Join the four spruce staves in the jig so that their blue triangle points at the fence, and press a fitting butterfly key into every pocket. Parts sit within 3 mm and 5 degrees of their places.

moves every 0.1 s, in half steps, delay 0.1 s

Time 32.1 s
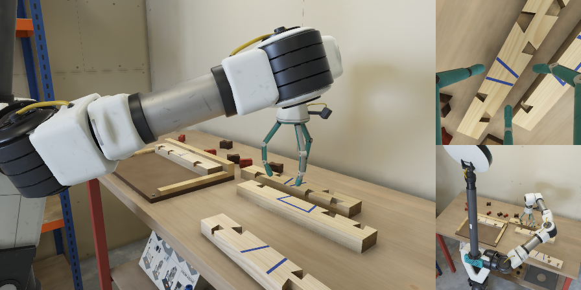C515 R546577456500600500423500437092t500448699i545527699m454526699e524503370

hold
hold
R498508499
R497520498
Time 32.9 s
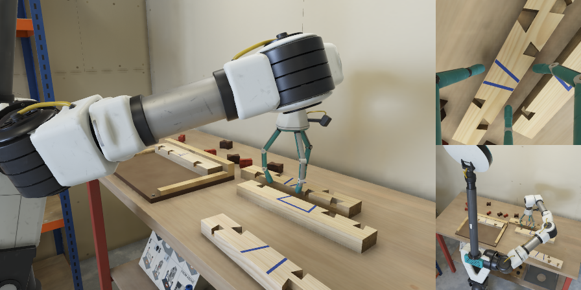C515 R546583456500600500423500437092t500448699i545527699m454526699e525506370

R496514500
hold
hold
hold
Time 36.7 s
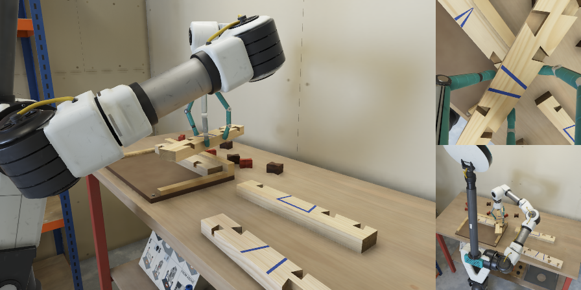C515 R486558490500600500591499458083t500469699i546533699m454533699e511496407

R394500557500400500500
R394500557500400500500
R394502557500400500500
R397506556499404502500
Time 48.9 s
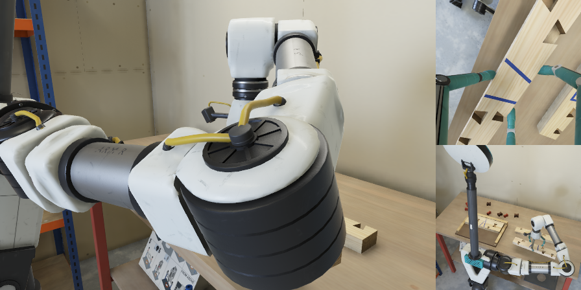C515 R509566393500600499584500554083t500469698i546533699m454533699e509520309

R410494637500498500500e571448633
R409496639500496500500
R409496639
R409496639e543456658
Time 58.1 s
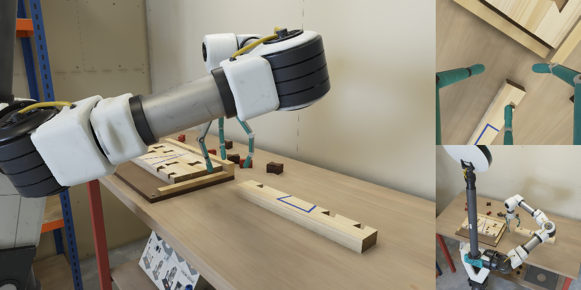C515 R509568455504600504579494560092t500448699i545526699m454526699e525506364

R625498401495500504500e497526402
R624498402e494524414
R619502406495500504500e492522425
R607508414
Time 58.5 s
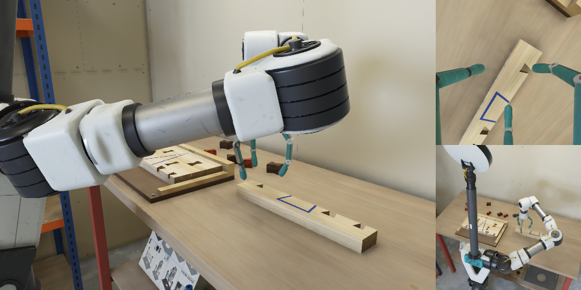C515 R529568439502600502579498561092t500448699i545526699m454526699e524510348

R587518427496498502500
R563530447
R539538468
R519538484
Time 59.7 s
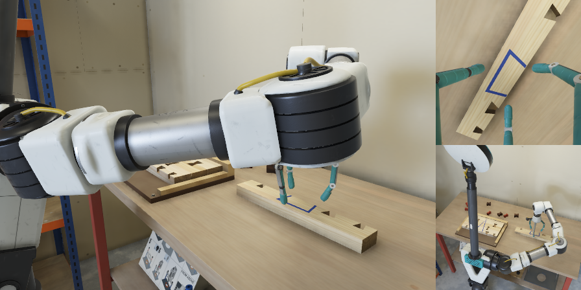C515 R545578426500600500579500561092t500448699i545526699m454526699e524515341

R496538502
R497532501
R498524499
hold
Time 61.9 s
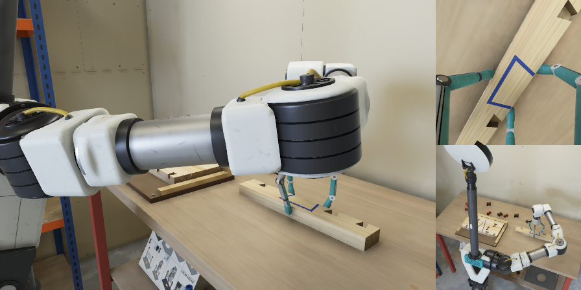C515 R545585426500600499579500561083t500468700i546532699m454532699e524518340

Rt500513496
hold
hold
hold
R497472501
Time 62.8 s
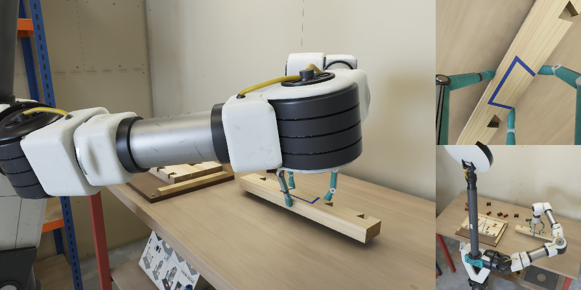C515 R544577427500600500579500561083t500469699i546533699m454533699e524514342

R387430562
R361462576499502502500
R350482586e508476575
R345490588e505472588
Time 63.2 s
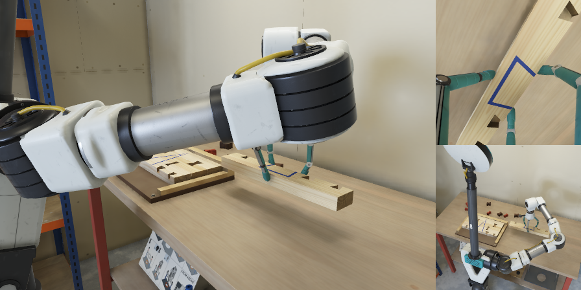C515 R527566437500600499580500561083t500469699i546533699m454533699e524508351

R345494588e502474595
R343496587500500500500e498474607
R343496587e492472612
R344496585500502500500
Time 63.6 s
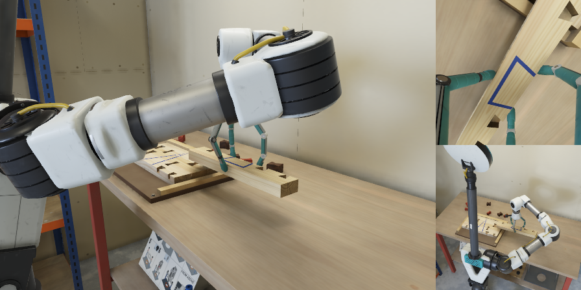C515 R503566451501600499580500560083t500469699i546533699m454533699e524503369

R344496585
R344496585
R343498587e459474632
R343496587e448474634
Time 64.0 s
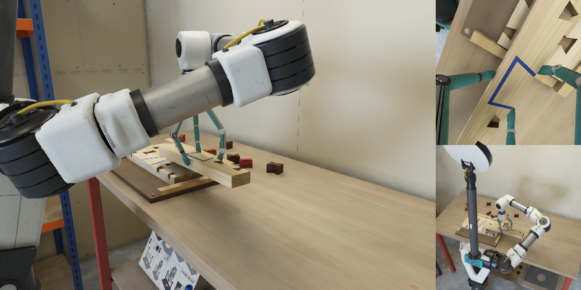C515 R478566464501600499580500559083t500469699i546533699m454533699e519498391

R344496585e436472634
R344498585e428480636
R347498584500502500500e419482631
R357506579e419490619
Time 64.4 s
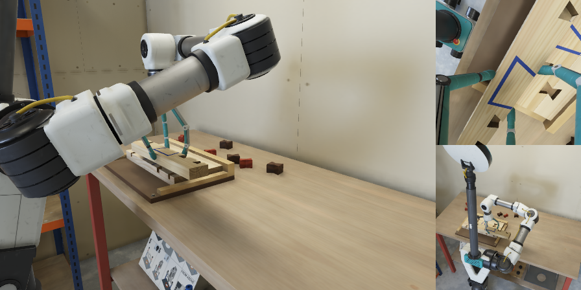C515 R453566478501600498581500559083t500469699i546533699m454533699e507493413

R374512570e423498603
R404528553e441512576
R433540536e461518556
R462544519
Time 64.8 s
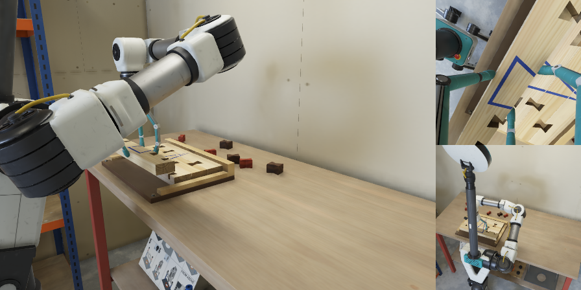C515 R434569489501600498581500559083t500469699i546533699m454533699e495494428

R481538507
R492524502
hold
R498502499
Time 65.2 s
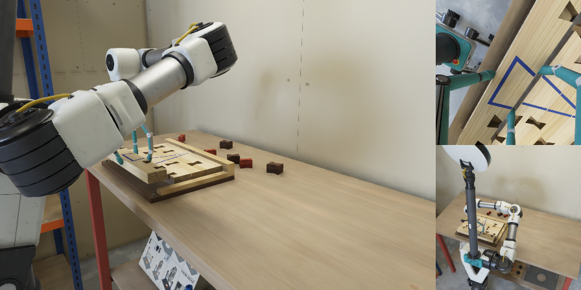C515 R431575490501600498581500559083t500469699i546533699m454533699e494496430

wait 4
R498498499
hold
hold
R497504501499500497500
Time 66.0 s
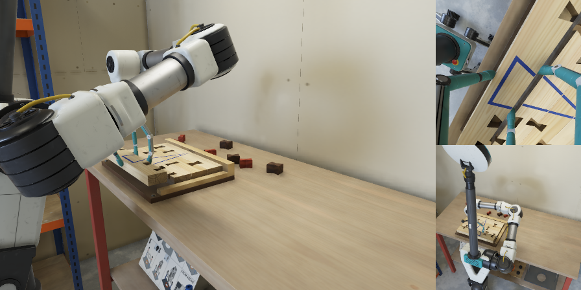C515 R431575490501600498581500559083t500469699i546533699m454533699e495496430

R496512502500500493500
R492516505
R490516508499500494500
R491514506
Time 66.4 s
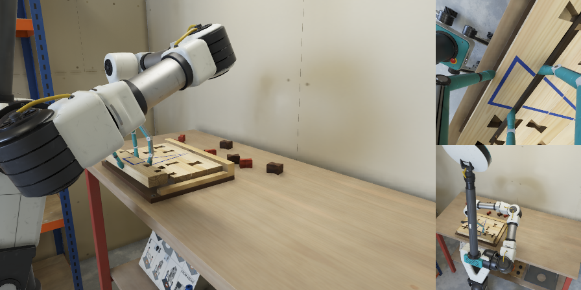C515 R431578491504600498581498559083t500469699i546533699m454533699e493496431

R495514504502500501500
R498514499505500503500
R498512499507500504500
R498508499
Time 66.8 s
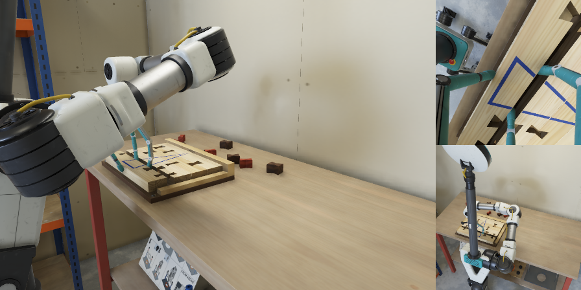C515 R431581491503600500581498559083t500469699i545533699m454533699e494498431

hold
hold
hold
Rt500483501
Rt500481501
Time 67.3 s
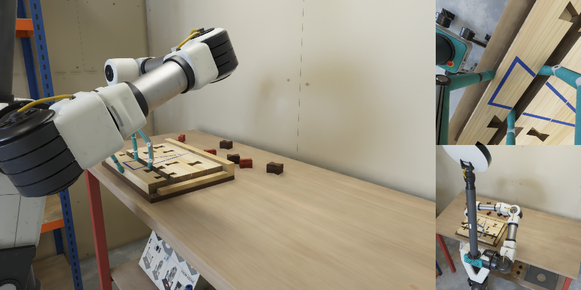C515 R431581491502600501581498559084t500467699i545532699m454532699e494498431

Rt500479501
hold
R496502500t500502500
R497500501t500507499
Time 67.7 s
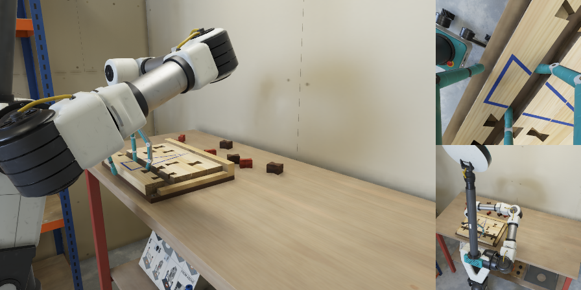C515 R431581491502600501581498559093t500447700i545528699m454527699e494498431

Rt500508499
hold
hold
hold
R495492497507500488500
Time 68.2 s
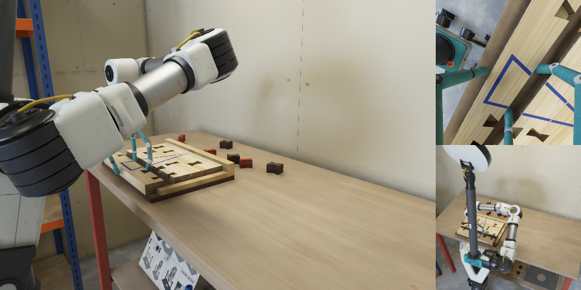C515 R431581491502600501581498559088t500455699i545527699m454527699e494498431

R491486495516500477500
R489478495522498469500
R492476497523498467500
R506482509517500476500
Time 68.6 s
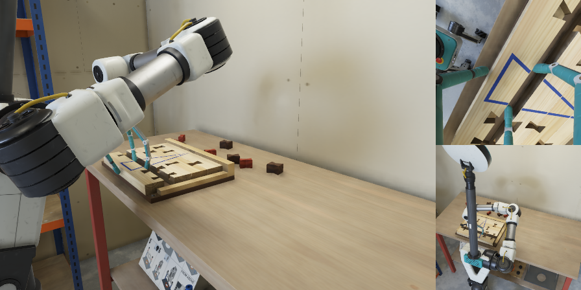C515 R431579491516598510579481558087t500455699i546527699m454526699e489490431

R522490518
R530496523t500499501
R530498523501500498500e509502494
R523500516t500501501
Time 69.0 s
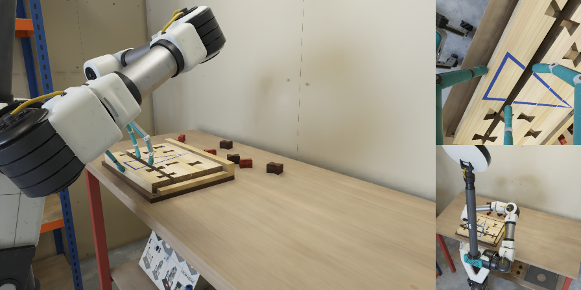C515 R435578494521597515578474557089t500452700i545526699m454526699e488488430

R514498511t500503500
Rt500504499
Rt500505499
Rt500505498
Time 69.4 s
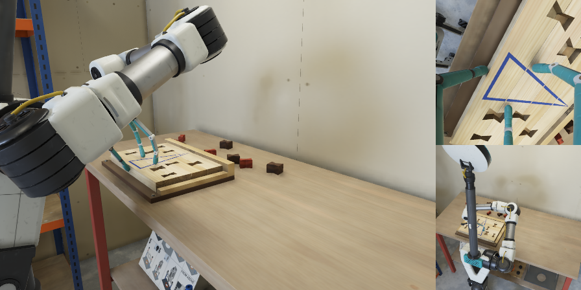C515 R437578496521597515578474557087t500455699i545526699m454526699e489488430

hold
Rt500503499
R499498502t500502500
R496496500t500500501i495497500m505497500
R490492496t500500501i490494500m510494500
R488482493499500502500t500500501i490494500m511494500
R488464493497500505500i490494500m510494500
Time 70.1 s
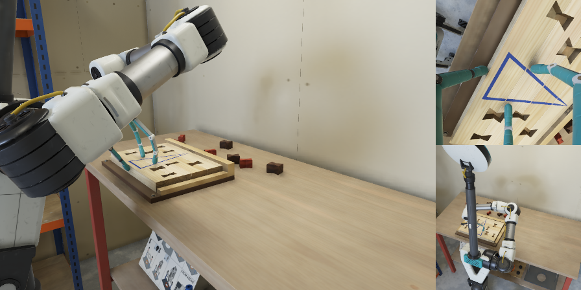C515 R437577495522596515578474557077t500455699i539522699m461522699e488487430

R493454496492500514500i490494500m510494500
R499456502483500524500t500510498i490495498m509495498
R504464505478500531500t500502500i499500500m501500500
R506474506477500533500t500506500i499499500m501499500
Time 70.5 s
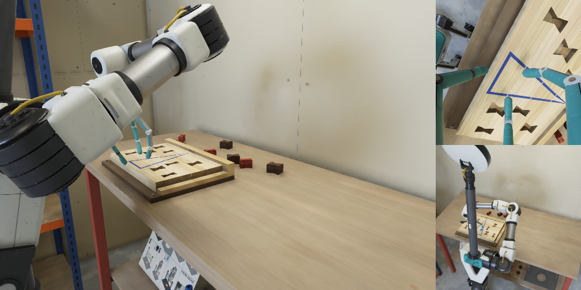C515 R435571494514599509580483558056t500460699i527516698m473516698e492490428

R505480503483500524500t500504501m500500501
Rt500508500
R497494501496500507500
Ri497499500m503498500
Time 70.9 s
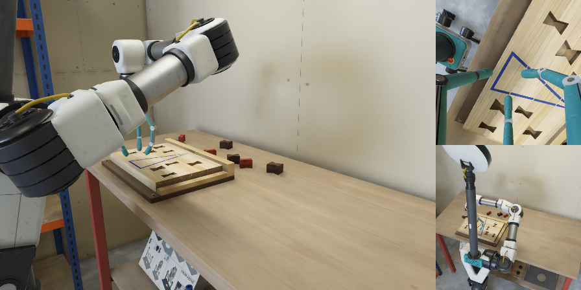C515 R436568494501600500581499559052t500465699i527516699m473516699e495494428

Rt500513497i482490496m518490496
Rt500502500i500500501m499500500
B500501500
B501506502
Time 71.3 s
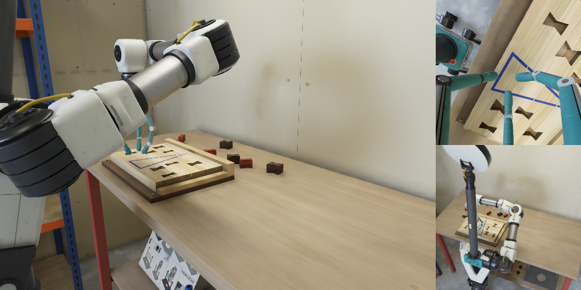C515 R435568494500600500581500559036t500472698i520511698m480511698e495494428

B503516505
B505529509
B507541513
B509551517
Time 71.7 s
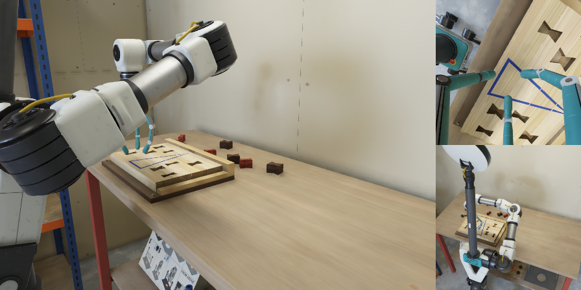C515 R431568502499600501580500560049t500469699i526515700m473515699e488494442

B511558519
B512563520
B512565521
B511565522
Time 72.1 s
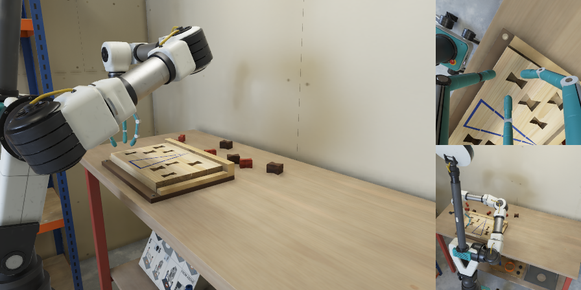C515 R412568528500600500576500564049t500469699i527515700m473515699e474494471

B511564522
B511560520
B510554518
B508546515
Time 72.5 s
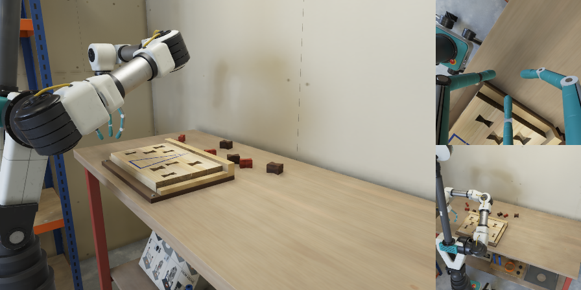C515 R392568554500600500572500569049t500469699i527515700m473515699e459494498

B506536512
B505524508
B503512505
hold
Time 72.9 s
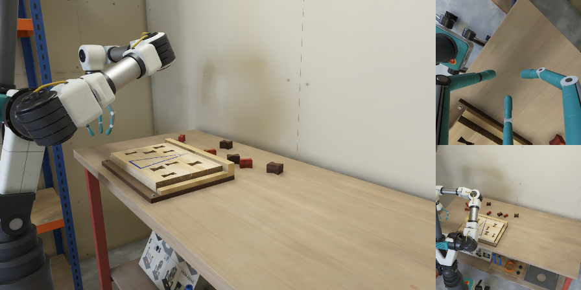C515 R380568566500600500570500571049t500469699i527515700m473515699e452494510

hold
hold
hold
hold
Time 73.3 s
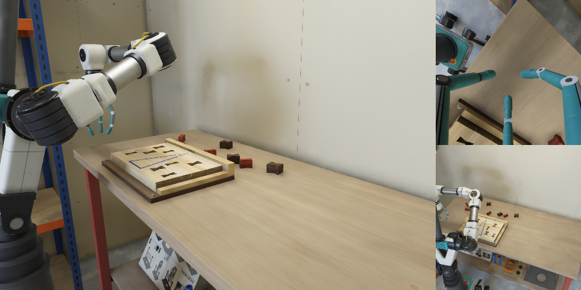C515 R382568565499600500570500571049t500469699i527515700m473515699e452494510

hold
hold
hold
R520498494500502500500
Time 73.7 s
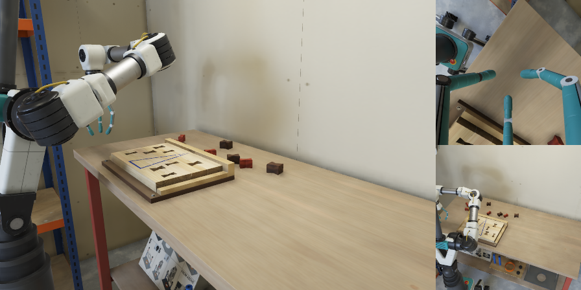C515 R381568566500600500570500571049t500469699i527515700m473515699e451494510

R544498490500506500500
R578498480500510500500
R605498475500514500500
R628498468500518500500
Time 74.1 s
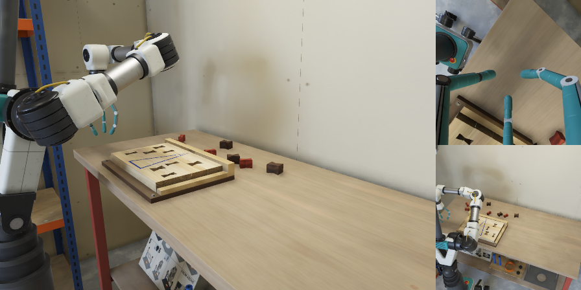C515 R389568564499600500572500569049t500469699i527515700m473515699e459495505

R643498466498520499500e586512414
R651498464498520499500e585512404
R654498464498520499500e577510402
R655500462498522499500
